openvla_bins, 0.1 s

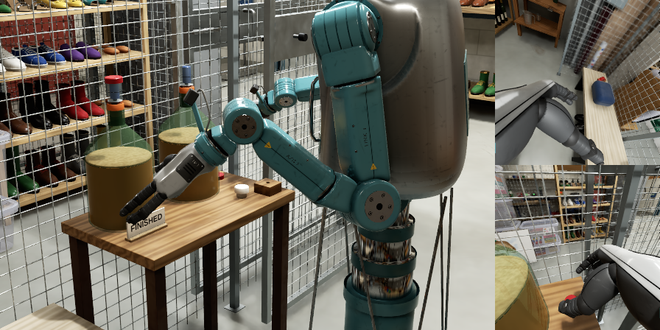R -55 -103 2009, -64 77 4, -31 -31 90, 41, tips 15 8 124, 15 85 125, 6 43 74. L -183 46 1157, -64 32 70, 39 -65 65, 96, tips 15 12 123, 21 -106 124, 4 -106 125. Base. Camera 705, 0 -95 -32

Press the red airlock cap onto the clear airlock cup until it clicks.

132 142 136 128 132 130 108 128 128 128 128 128 128 128 128 128 128 128 128 128 128 128 255 128 128 128 128 128 128 128 128 128 128 128 128
